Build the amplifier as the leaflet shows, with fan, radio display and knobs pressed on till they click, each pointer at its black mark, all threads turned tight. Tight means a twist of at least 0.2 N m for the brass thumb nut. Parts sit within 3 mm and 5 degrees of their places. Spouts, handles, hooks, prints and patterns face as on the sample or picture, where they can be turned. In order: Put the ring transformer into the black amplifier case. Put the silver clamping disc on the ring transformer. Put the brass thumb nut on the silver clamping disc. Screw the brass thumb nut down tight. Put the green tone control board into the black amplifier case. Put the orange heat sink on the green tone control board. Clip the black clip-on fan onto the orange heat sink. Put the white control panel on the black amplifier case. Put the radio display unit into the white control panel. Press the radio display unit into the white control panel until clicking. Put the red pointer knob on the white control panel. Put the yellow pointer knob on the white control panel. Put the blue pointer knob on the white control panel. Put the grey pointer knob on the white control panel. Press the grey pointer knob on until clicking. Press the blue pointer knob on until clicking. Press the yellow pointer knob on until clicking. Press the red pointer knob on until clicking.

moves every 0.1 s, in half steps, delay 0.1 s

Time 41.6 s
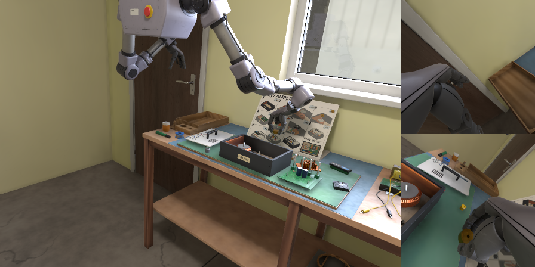C518 R601601583500600500434500575024t515527624i522566625m505566625r488542556l472540551e552533529 L465542693500600500435500424096t515512623i526395624m505394625r484394622l460398603e405543628

B500501499
B497507494
B491519484
B485533473
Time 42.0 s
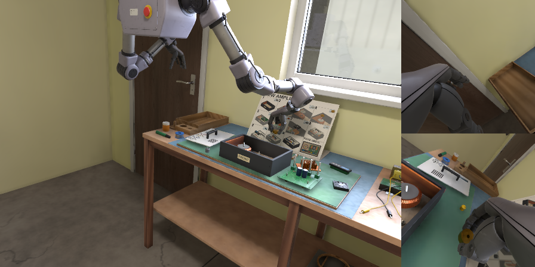C518 R599600581500600500435500576024t515527624i522566625m505566625r488542556l472540551e548533528 L465542694500600500433500425096t515512623i526395624m505394625r484394622l460398603e403543630

B480544463
Rt501516495l500501500 B477553455
B476556452
B476556453
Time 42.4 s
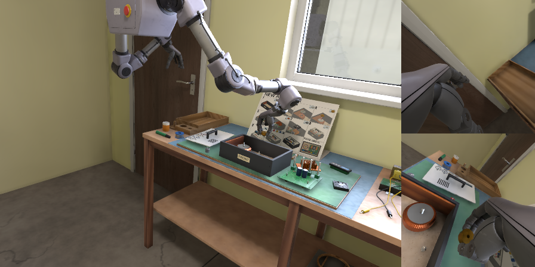C518 R579601570500600500445500583024t515527624i522565625m505566625r488542556l472540551e523533524 L460542699499600500425499434096t515512623i526395624m505394625r484394622l460398603e391543643

B478553455
B481545462
B486533472
B491520483
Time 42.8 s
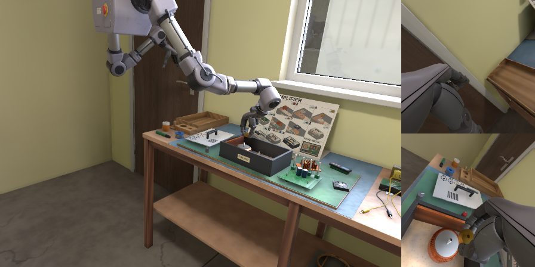C518 R559601563500600500455500589024t515527624i522565625m505566625r488542556l472541551e499533523 L456542704500600500418500443096t515512623i526395624m505394625r484394622l460398603e381543656

hold
hold
hold
hold
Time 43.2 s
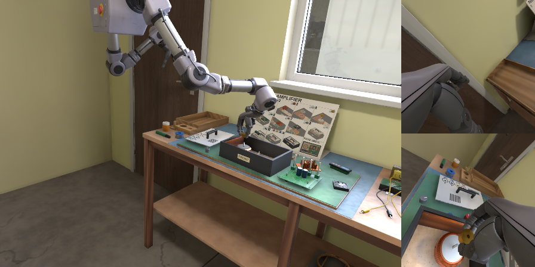C518 R558601562500600500456500590024t515527624i522565625m505566625r488542556l472541551e497533523 L456542704500600500417500444096t515512623i526395624m505394625r484394622l460398603e381543657

hold
hold
hold
R500508498
R503516496
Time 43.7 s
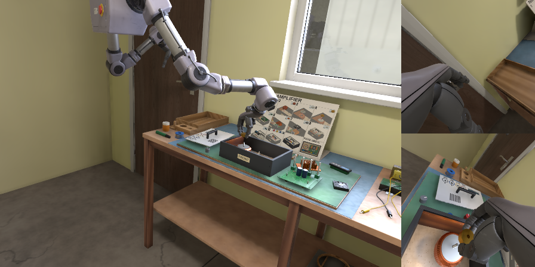C518 R558601562500600500456500590024t515527624i522565625m505566625r488542556l472541551e497533523 L456542704500600500417500444096t515512623i526395624m505394625r484394622l460398603e381543657

R505518495502500500500
R504516497
hold
R500504500
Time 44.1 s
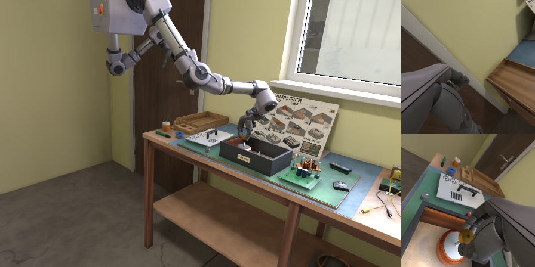C518 R559605561499600501456499590024t515527624i522565625m505566625r488542556l472541551e498532525 L456542704500600500417500444096t515512623i526395624m505394625r484394622l460398603e381543657

R500500500
hold
hold
R500506500
R500514500500500498500
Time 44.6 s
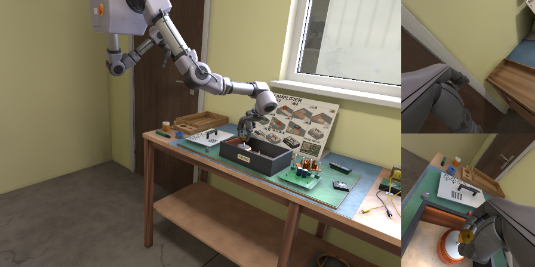C518 R559605561500600501456499590024t515527624i522565625m505566625r488542556l472541551e499532525 L456542704500600500417500444096t515512623i526395624m505394625r484394622l460398603e381543657

R500518500
R502516500
R502514500
R500514500
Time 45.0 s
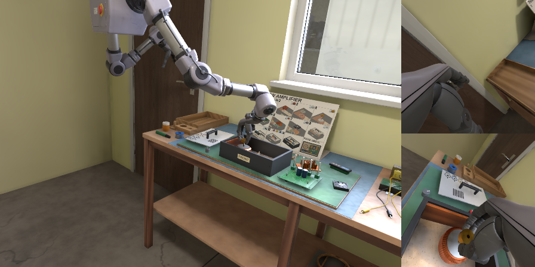C518 R559609562500600501456499590024t515527624i522565625m505566625r488542556l472541551e499532527 L456542704500600500417500444096t515512623i526395624m505394625r484394622l460398603e381543657

R500516498
R500512500
R500506500
hold
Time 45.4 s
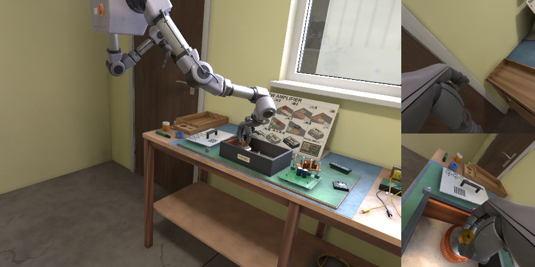C518 R559611561500600501456500590024t515527624i522565625m505566625r488542556l472541551e500531529 L456542704500600500417500444096t515512623i526395624m505394625r484394622l460398603e381543657

R500502500
hold
R500502500500504500500
R500502500500528500500
R500500500500556500500
R500500500500586500500
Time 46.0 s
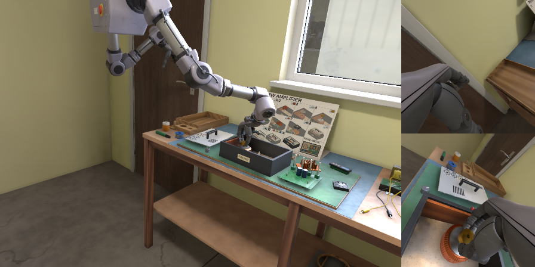C518 R559611561500600501467500595024t515527624i522565625m505566625r488542556l472541551e495534523 L456542704500600500417500444096t515512623i526395624m505394625r484394622l460398603e381543657

R502500500500604500500
R500498500502614500500
R502500500502616500500
R502500500502612500500
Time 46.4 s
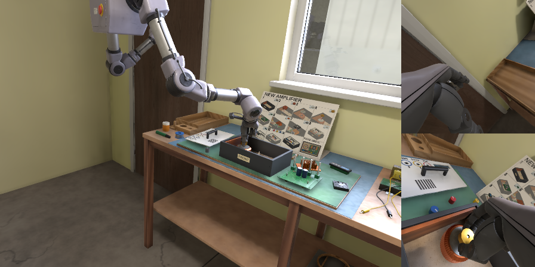C518 R559611562499600500539500592024t515527624i522566625m505566625r488542556l472541551e477541513 L456542704500600500417500444096t515512623i526395624m505394625r484394622l460398603e381543657

R502498500500608498500
R502498500500608498500
R502500500498608498500
R502500498498610500500
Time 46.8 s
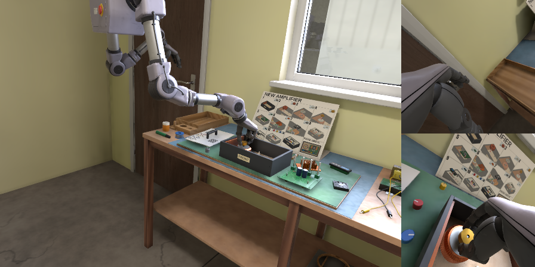C518 R559611562499600502592500540024t515527624i522566625m505566625r488542556l472541551e463546523 L456542704500600500417500444096t515512623i526395624m505394625r484394622l460398603e381543657

R502500500498614500500
R502500498498616500500
R502500498498618500500
R500500498498614500500
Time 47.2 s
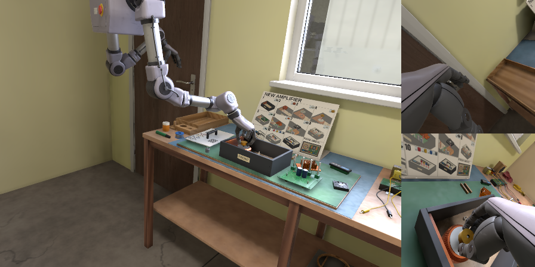C518 R559611562500600502592501460024t515527624i522565625m505566625r488542556l472541551e464547540 L456542704500600500417500444096t515512623i526395624m505394625r484394622l460398603e381543657

R500500498498614500500
R500500498500616500500
R500500498500618502500
R500500498500604502500
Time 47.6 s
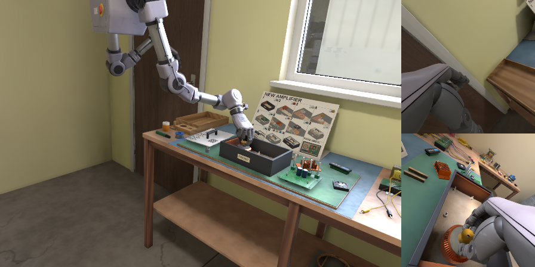C518 R559611562502600501534501406024t514527624i522565625m505566625r488542556l472541551e480540555 L456542704500600500417500444096t515512623i526395624m505394625r484394622l460398603e381543657

R500498500500586502500
R498498500500556502500
R498498500500526502500
hold
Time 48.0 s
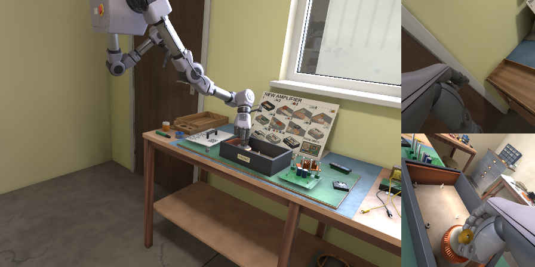C518 R559611562501600500481500402024t514527624i522565625m505566625r488542556l472541551e493532562 L456542704500600500417500444096t515512623i526395624m505394625r484394622l460398603e381543657

hold
R500500500500496500500t501512497i500494498m500495498
Rt500503500i500498500m500498500
R500500500502490500500t500499500i500501500m500501500
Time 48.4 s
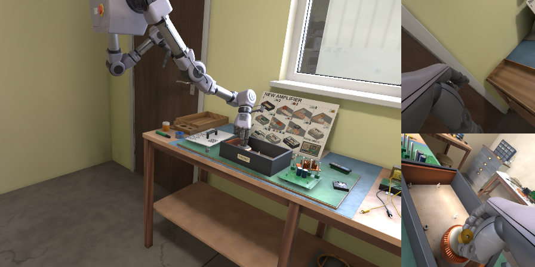C518 R559611562501600499481500402024t515526624i522565625m505566625r488542556l472541551e493532562 L456542704500600500417500444096t515512623i526395624m505394625r484394622l460398603e381543657

R500500500502482500500
R500502500500458500500i500501500m500501500
R500500502500434500500t500500499i500501500m500501500
R498500502500410500500t500498500i500502500m500502500
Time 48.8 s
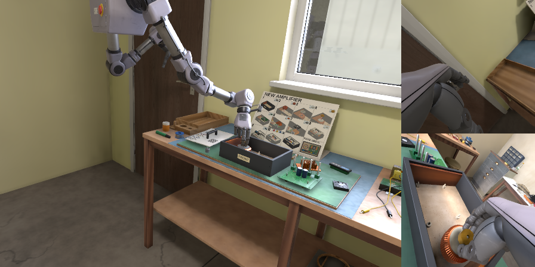C518 R560611562501600500501500400028t515525624i522567626m505568625r488542556l472541551e485537558 L456542704500600500417500444096t515512623i526395624m505394625r484394622l460398603e381543657

R500502500500396498500
R500502500500388498500
R500500500500386498500t500501500i500502500m500501500r500499502l500499502
R500498498500386498500t500501500r500499505l501498505
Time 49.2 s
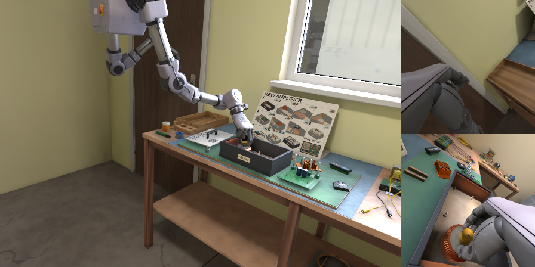C518 R559611562500600500568500427031t515523624i522569626m505569625r488542556l472541551e468546545 L456542704500600500417500444096t515512623i526395624m505394625r484394622l460398603e381543657

R500500500500386498500i500501500r500499505l501497506
R500500500502388498500r500499506l500498505
R500500500502388500500r500499505l500499503
R500498498502390500500l500500502
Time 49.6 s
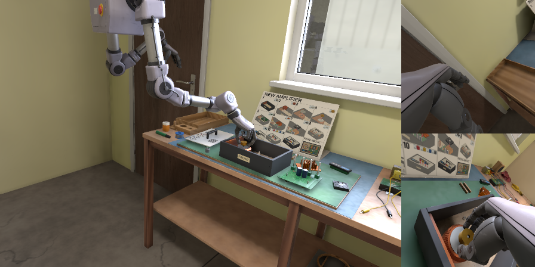C518 R559611562500600500600500498031t515524624i523570626m505570625r489541563l473537558e461547528 L456542704500600500417500444096t515512623i526395624m505394625r484394622l460398603e381543657

R502498500502390498500
R502498500502392500500r500500501
R502498500502392500500t500499500
R502498500502390502500
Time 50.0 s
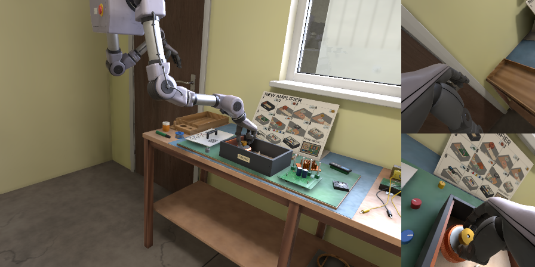C518 R559612562500600499572501569031t515524624i523570626m505570625r489540566l473537559e471543515 L456542704500600500417500444096t515512623i526395624m505394625r484394622l460398603e381543657

R500500500502390502500
R500498500504388503500
R502496500504388503500
R502494500502402502500
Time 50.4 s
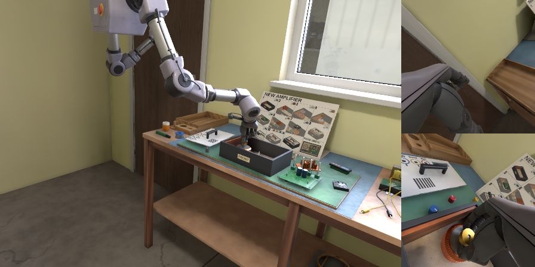C518 R559612561501600499502501600032t515523624i523570626m505570625r489540566l473537559e490536519 L456542704500600500417500444096t515512623i526395624m505394625r484394622l460398603e381543657

R499496504501420504500
R498498502499450504500
hold
R498498500500496502500
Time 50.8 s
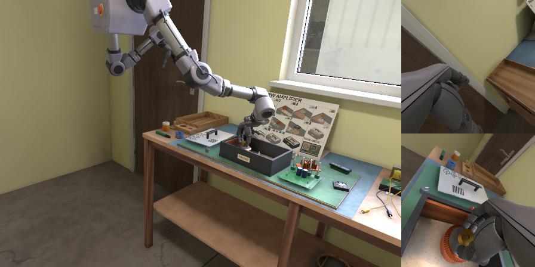C518 R559611562501600500455500589032t515523624i523570626m505570625r489540566l473537559e500531529 L456542704500600500417500444096t515512623i526395624m505394625r484394622l460398603e381543657

hold
Ri500498500m500499500
R502500500500504502500t500504500i500495500m500495500
R500500500500510500500i499494500m500495500
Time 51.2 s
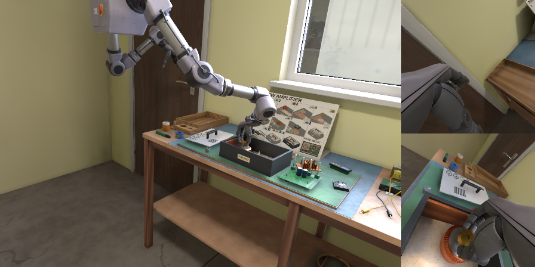C518 R559611562500600500455500589031t515523624i522569626m505569625r489540566l473537559e501531530 L456542704500600500417500444096t515512623i526395624m505394625r484394622l460398603e381543657

R500500500500530500500t500499500m500495500
R498502500500554500500t500503499i500498499m500499499
R500502498500580500500t501511497i500496498m500497498r500500497l500500498
R500502498500600500500t502518496i500494498m500495497
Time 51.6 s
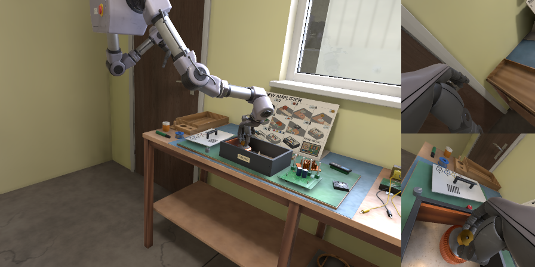C518 R559611562500600500481500598026t515524624i522565625m505565625r489540566l473537559e491536520 L456542704500600500417500444096t515512623i526395624m505394625r484394622l460398603e381543657

R500500500500612500500i499493498r500500497l500500497
R500500502502616500500i499491498m500493498r500500497
R500500502502612498500l500500498
R502500502500610498500r500500497l500500498
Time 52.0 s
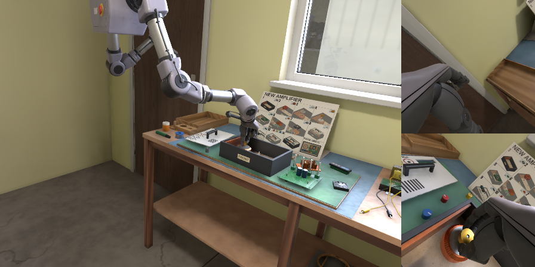C518 R559611562498600500556501583024t515527624i522566625m505566625r489540562l473537556e473542514 L456542704500600500417500444096t515512623i526395624m505394625r484394622l460398603e381543657

R500500502498612498500r500501497l500500498
R500500500498610498500
R502502500498612498500r500501497l500501498
R502502500498612500500
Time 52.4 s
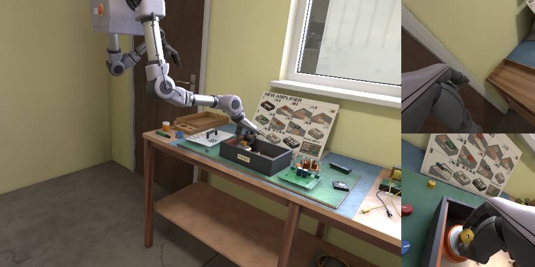C518 R559611562499600501598501519024t515527624i522566625m505566625r488541558l473538553e462547527 L456542704500600500417500444096t515512623i526395624m505394625r484394622l460398603e381543657

R502500500498614500500
R502500500498616500500r500501499l500501499
R500502500498616500500
R500500500498618502500
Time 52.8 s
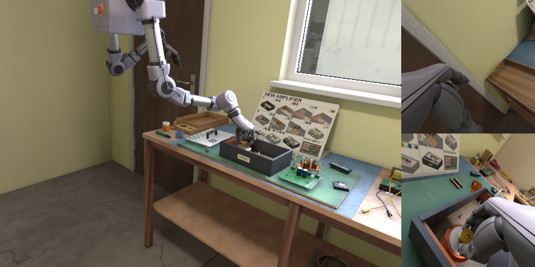C518 R559611562500600502582501443024t515526624i522565625m505565625r488542556l473539552e467546544 L456542704500600500417500444096t515512623i526395624m505394625r484394622l460398603e381543657

R500500500498618502500
R500500500498616502500l500501499
R500500500498604502500
R500500500497588504500
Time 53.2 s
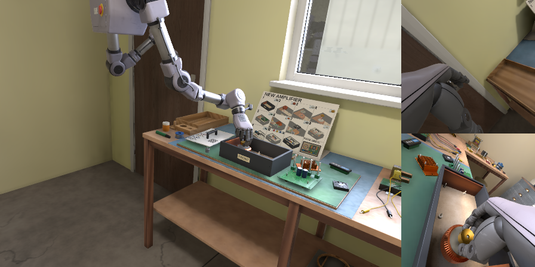C518 R559611562502600502514501401024t514526624i522565625m505565625r488543556l472540551e485537558 L456542704500600500417500444096t515512623i526395624m505394625r484394622l460398603e381543657

R500500500497556504500
R500498500500526502500
R498500500500508502500
hold
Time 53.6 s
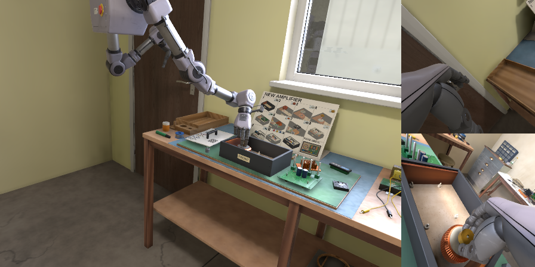C518 R559611562501600501481501402024t514526624i522565625m505565625r488543556l472540551e493532562 L456542704500600500417500444096t515512623i526395624m505394625r484394622l460398603e381543657

R500500500t503510498i500494499m500496499
hold
R500500500500498500500t501505499i500497499m500498499
Rt499500500i500500499m500500499
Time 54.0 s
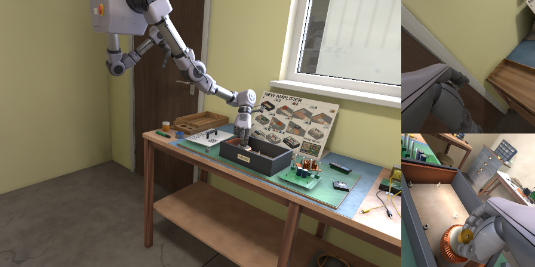C518 R559611562500600500480500402025t516526624i522566626m505565625r488543556l472540551e493532562 L456542704500600500417500444096t515512623i526395624m505394625r484394622l460398603e381543657

R500500500500494500500t499500500m500501500
R500500500500488500500t499500500i500501500
R500500500500468500500t500499499m500501500
R500500500500444500500t500499500i500501500m500502500
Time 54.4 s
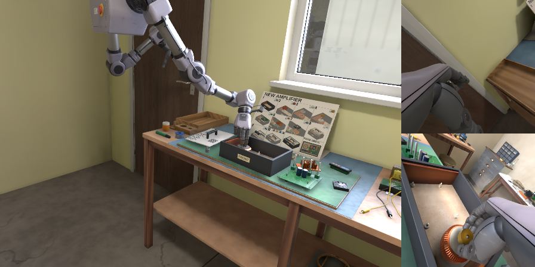C518 R559611562500600500487500401027t515525624i522567625m505567625r488543556l472540551e490534560 L456542704500600500417500444096t515512623i526395624m505394625r484394622l460398603e381543657

R500502500500418500500t500498500i500502500m500502500
R500502500500400498500
R500500500500392498500m500501500r500500501l500500501
R498500500500388498500t500501500i500501500m500501500r500499505l500499504
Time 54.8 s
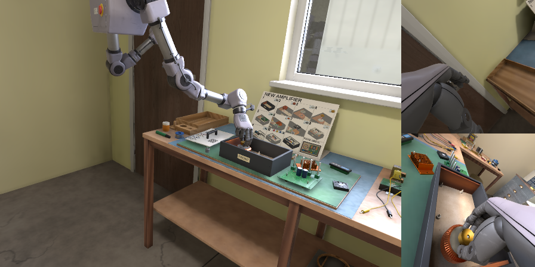C518 R559612562500600500545500411031t515523624i522569625m505569625r488543556l472540551e473544550 L456542704500600500417500444096t515512623i526395624m505394625r484394622l460398603e381543657

R500500500500386498500t500501500i500501500m500501500r500497506l500499504
R500500500502388498500r500498507l500499505
R500500500502386500500r500499505l500499504
R500500500502388498500l500499504
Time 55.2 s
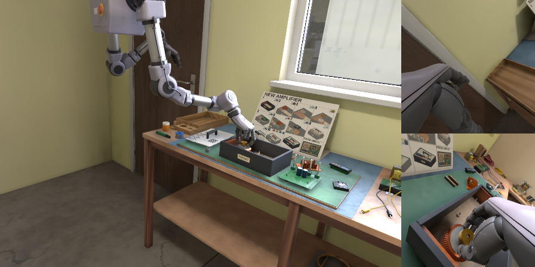C518 R559612562499600500596501471032t515524624i523570625m505570625r489540563l473539556e462547534 L456542704500600500417500444096t515512623i526395624m505394625r484394622l460398603e381543657

R500498500502388498500r500500502
R500498498502392500500
R502498498502394500500
R502498500504392501500
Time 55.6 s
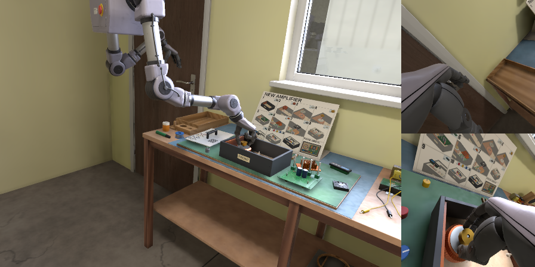C518 R559612562499600499588501547032t515524624i523570625m505570625r489540566l473538559e466545519 L456542704500600500417500444096t515512623i526395624m505394625r484394622l460398603e381543657

R502498500504392501500
R502498500502390502500
R502498500502388502500
R502498502504388503500
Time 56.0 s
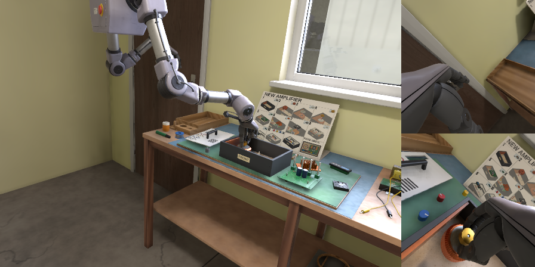C518 R559612562500600499529501596032t515524624i523570625m505570625r489540566l473538559e483539515 L456542704500600500417500444096t515512623i526395624m505394625r484394622l460398603e381543657

R500496500504396503500
R500494502502412502500
R498496502502438502500
R498498502499468504500
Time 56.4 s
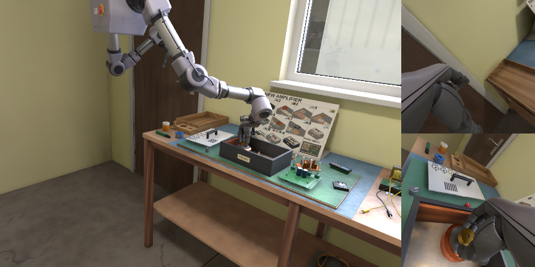C518 R559612562501600500462500593032t515524624i523570625m505570625r489540566l473538559e499532528 L456542704500600500417500444096t515512623i526395624m505394625r484394622l460398603e381543657

hold
hold
hold
R502500500500504500500t500502500i500497500m500497500
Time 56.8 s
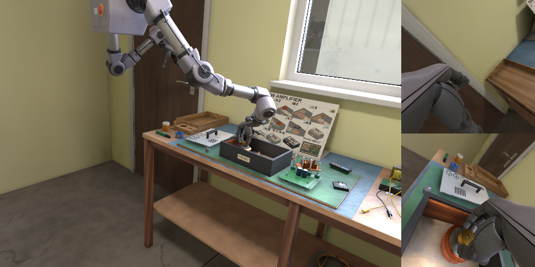C518 R559611562499600500455500589032t515524624i523570625m505570625r489540566l473538559e501531530 L456542704500600500417500444096t515512623i526395624m505394625r484394622l460398603e381543657

R502500500500512500500t500504500i500495500m500495500
R500500500500534500500t500504500i500495500m500495500
R498502500500558500500t500501500i500499500m500500499
R498502500500586500500t501507499i500497499m500498499r500500499
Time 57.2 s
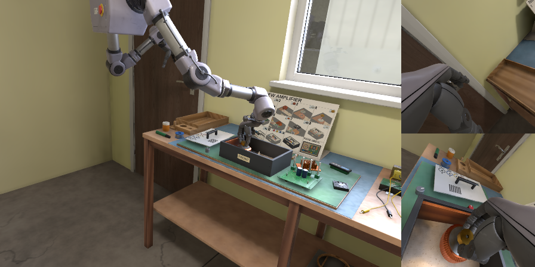C518 R559611562499600500476500597027t514525624i522567626m505566625r489540566l473538559e495534524 L456542704500600500417500444096t515512623i526395624m505394625r484394622l460398603e381543657

R500502500500604500500t502514497i500494498m500495498r500500497l500500497
R500502502500614498500t502517496i499492498m500493498
R500500502502614498500t502515496r500500497
R500500502502612498500t502516496i499490498m500492498r500500497l500500498
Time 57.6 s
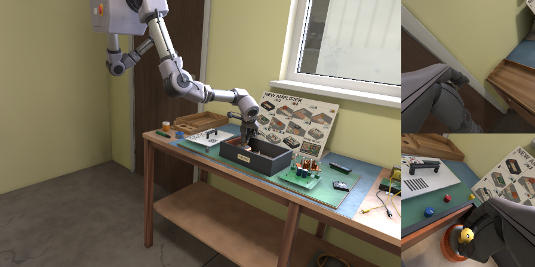C518 R559612562499600500550501587024t515527624i522567625m505566625r489540563l473538556e476541514 L456542704500600500417500444096t515512623i526395624m505394625r484394622l460398603e381543657

R500500502500612498500t502516495r500500497l500500498
R502500502498610498500r500500497l500500498
R502502502498610498500
R502502502498612498500r500501497l500501498
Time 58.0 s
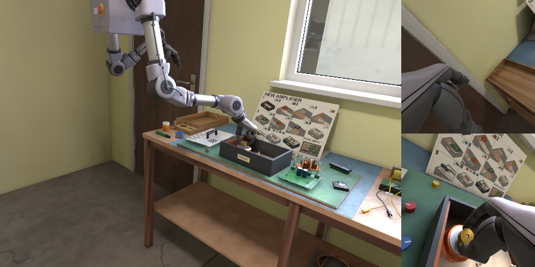C518 R559612562499600501597501525024t515527624i522566626m505565625r489540559l473538554e463546524 L456542704500600500417500444096t515512623i526395624m505394625r484394622l460398603e381543657

R502500500498612500500
R502502500498616500500
R502502500498618500500t503517495r500501499l500501498
R502500500498618500500
